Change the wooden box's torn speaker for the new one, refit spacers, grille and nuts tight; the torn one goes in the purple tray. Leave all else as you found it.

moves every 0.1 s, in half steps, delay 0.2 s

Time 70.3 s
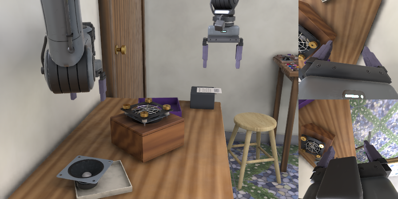C520 R559559494500600500599500483094e604464443 L448584492500600500401500517094e460537402

hold
B501499501
B502495505
B504490511
B507485516
B509480521
B511476526
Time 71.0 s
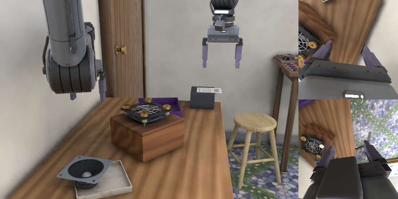C520 R559559495500600500599500485094e606464446 L448584490500600500401500515094e463537401

B513472530
B516467535
B518463539
B519459543
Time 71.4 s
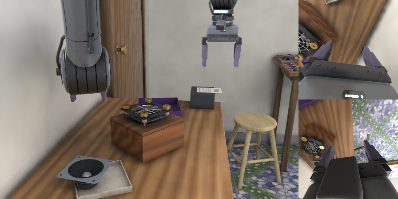C520 R560559502500600500600500494094e611464458 L449584487500600500400500507094e472537399

B521456548
B523453552
B525450554
B527447557
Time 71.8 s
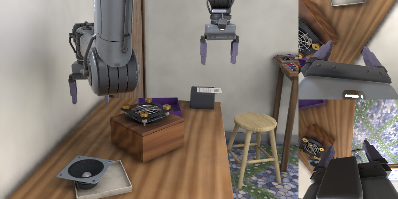C520 R559559512500600500600500508094e616464476 L452584482500600500400500492094e488537398

B528444561
B529442563
B530440565
B532438567
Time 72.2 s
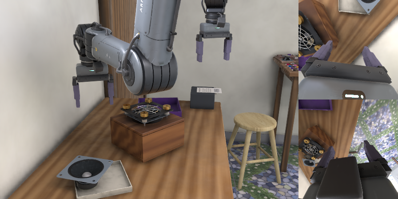C520 R557559525500600500597500526094e619464501 L457584476500600500403500474094e508537401

B532438568
B533437569
B533436570
B533436570
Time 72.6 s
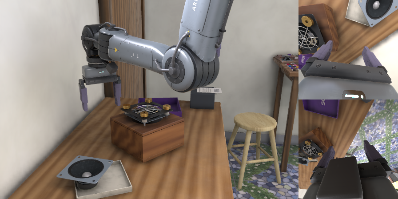C520 R551559540500600500589500545094e617464529 L464584471500600500411500455094e530537408

B533436570
B533436569
B532437568
B531438568
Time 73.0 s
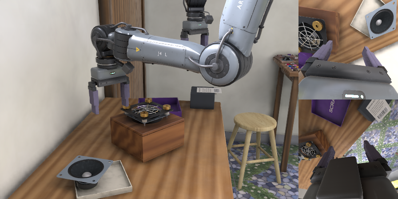C520 R542559553500600500577500564094e609464557 L471584467500600500423500436094e550537419

B530440566
B530442563
B529444561
B527446558
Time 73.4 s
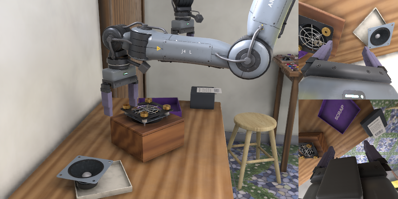C520 R531559563500600500562500578094e596464581 L480584464500600500438500422094e566537434

B525449555
B524452552
B522456548
B520459544
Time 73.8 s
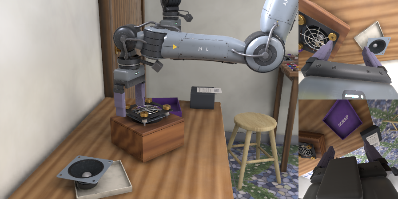C520 R520559571500600500547500588094e581464599 L487584464500600500453500412094e577537449

B518463541
B516467537
B513471531
B511475526
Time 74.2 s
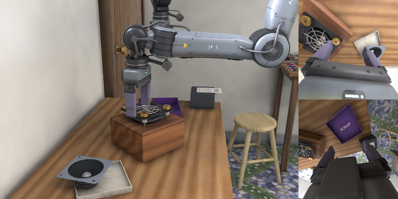C520 R510559575500600500535500594094e567464610 L492584465500600500465500406094e583537461

B509479522
B507484517
B505489512
B503494506
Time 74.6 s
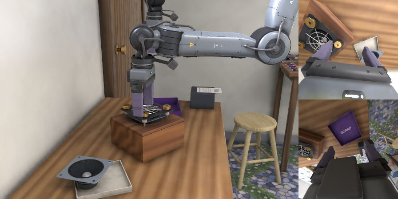C520 R505559576500600500527500596094e560464616 L496584465500600500473500404094e586537468

hold
hold
hold
hold
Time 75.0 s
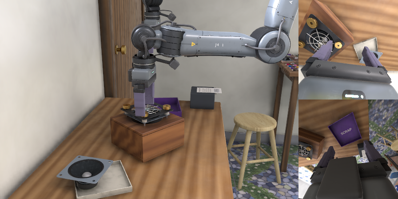C520 R504559577500600500526500597094e559464617 L496584465500600500474500403094e587537469

hold
R500500500
L494500494496510504500
L481500484489528509500
L468500477483548513500
